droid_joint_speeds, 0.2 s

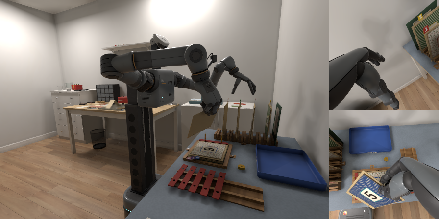R joints 37 103 -28 106 115 -78 59, 501 -383 215, -31 57 -76, 73 -37 -57, 0, tips 17 38 123, 24 53 125, 6 53 124, -13 42 57. L joints 52 50 -30 117 47 -99 54, 598 154 233, 0 0 -100, -100 0 0, 96, tips 17 13 122, 29 -106 123, 6 -107 125, -18 -107 121. Torso joints 577. Base. Camera 655 -1052 348, -46 87 -19, 89 46 -3

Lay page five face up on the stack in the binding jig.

[0.21, -0.15, -0.44, -0.51, 0.28, -0.17, 0.09, 1.00, 0.000, 0.000, 0.000, 0.000, 0.000, 0.000, 0.000, 0.000, 0.000, 0.000, 0.000, 0.000, 0.00, 0.00, 0.00, 0.00, 0.00, 0.00, 0.00, 0.00, 0.000, 0.000, 0.000, 0.000, 0.000, 0.000, 0.000, 0.000, 0.000, 0.000, 0.000, 0.000, 0.000, 0.000, 0.000, 0.00]
